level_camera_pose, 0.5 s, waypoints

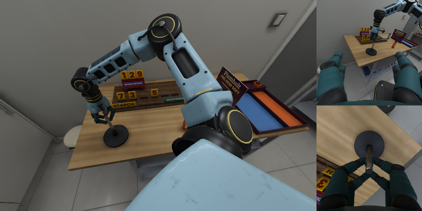R -253 452 334, 1 100 0, -72 0 -69, 9, tips 18 -13 130, 19 13 131, -19 7 129, -19 -3 128. L -478 313 -55, 40 26 88, 91 -18 -36, 112, tips 19 66 131, 19 -66 131, -19 -66 131, -19 66 131. Base. Head -54 47. Camera 1426, 0 73 68, 100 0 0
R437613334501600500428500431009t500500500i500500500m500500500r500500500 L380578236540526588591482464112t500500500i500500500m500500500r500500500 B500500500 E500500

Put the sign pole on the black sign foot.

R438613334501600500412500453000t500522489i499467479m500475483r500524483
